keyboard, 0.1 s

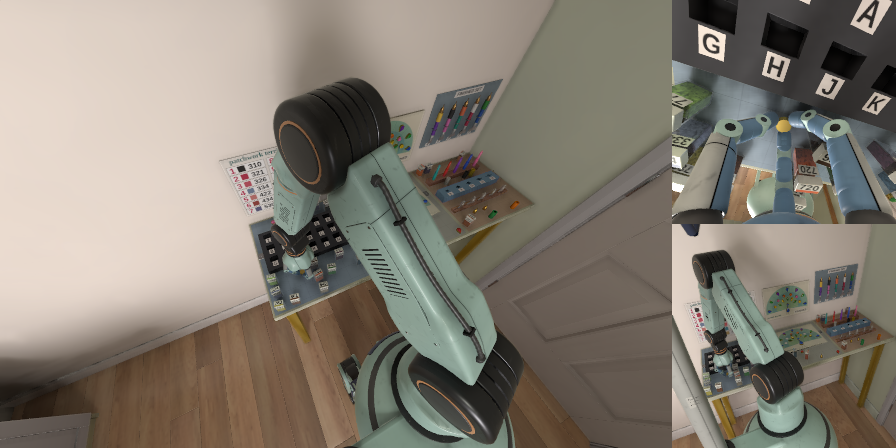R -116 716 323, 0 100 0, 97 0 23, 15, tips 0 -16 147, 13 7 147, -13 8 146. Base. Camera 1532, 0 81 59, 100 0 0

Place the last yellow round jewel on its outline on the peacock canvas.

> r1 x15
